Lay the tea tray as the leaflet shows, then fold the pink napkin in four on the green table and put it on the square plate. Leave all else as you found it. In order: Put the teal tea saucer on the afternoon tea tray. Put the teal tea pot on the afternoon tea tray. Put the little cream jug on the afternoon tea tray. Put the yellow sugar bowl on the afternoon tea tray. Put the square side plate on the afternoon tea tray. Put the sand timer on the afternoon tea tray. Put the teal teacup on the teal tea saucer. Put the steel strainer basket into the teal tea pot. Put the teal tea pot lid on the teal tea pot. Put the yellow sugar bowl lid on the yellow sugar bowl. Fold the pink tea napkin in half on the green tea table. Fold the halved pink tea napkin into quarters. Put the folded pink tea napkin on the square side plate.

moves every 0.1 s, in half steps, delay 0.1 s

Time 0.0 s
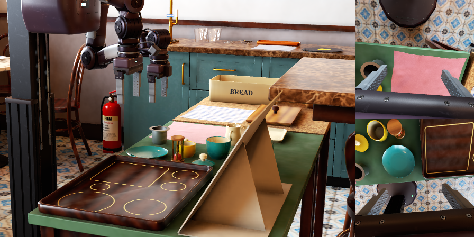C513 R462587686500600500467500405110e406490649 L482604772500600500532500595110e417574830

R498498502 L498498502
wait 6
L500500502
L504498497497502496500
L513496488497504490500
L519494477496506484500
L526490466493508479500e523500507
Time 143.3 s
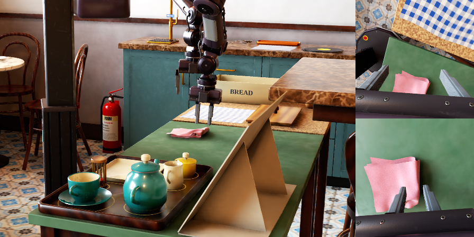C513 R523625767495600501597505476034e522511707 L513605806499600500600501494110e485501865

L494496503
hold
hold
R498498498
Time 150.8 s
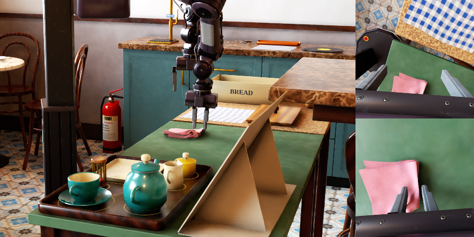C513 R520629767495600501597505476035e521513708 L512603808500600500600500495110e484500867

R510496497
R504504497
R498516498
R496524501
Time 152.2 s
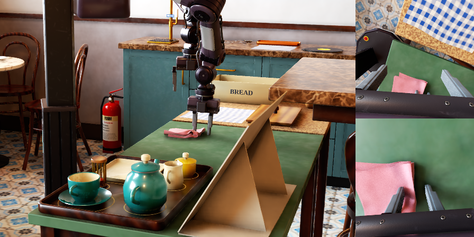C513 R522634766495600501597505476042e520516709 L512603808500600500600500495110e484500867

R498502500
R498502500
R498502500
R498504498500500500494
R494504499
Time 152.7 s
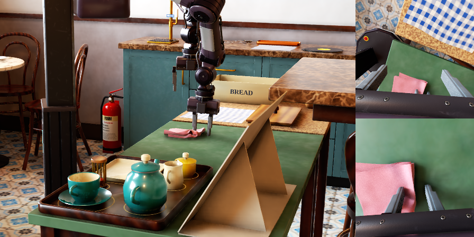C513 R522635766495600501597505476042e520516710 L512603808500600500600500495110e484500867

R492504499500500502487
R488502500
R486502502500500502480
R486502502
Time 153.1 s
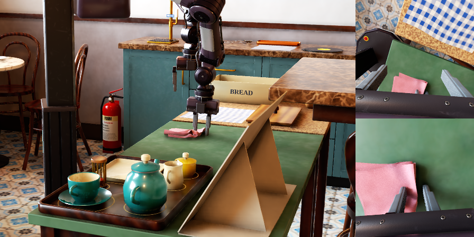C513 R521635766495600501597505476026e520517709 L512603808500600500600500495110e484500867

R492502499500500500491
R490504499
R492504501500500500495
R488504502
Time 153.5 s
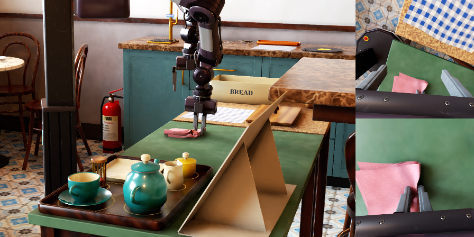C513 R519635767495600501597505476011e520517709 L512603808500600500600500495110e484500867

R486504500
R488504500500500500500
hold
R494504501
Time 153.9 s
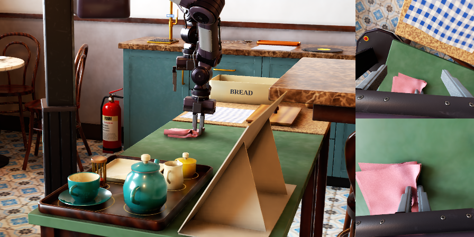C513 R518635767495600501597505475011e520517709 L512603808500600500600500495110e484500867

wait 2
R492502499500500500495
R490500499500500500495
R492498499500500500495
hold
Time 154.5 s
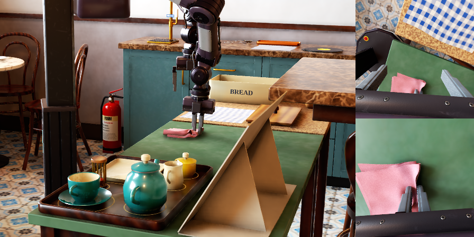C513 R518635767495600501597505475009e520517709 L512603808500600500600500495110e484500867

hold
hold
hold
R496504501500500500490
hold
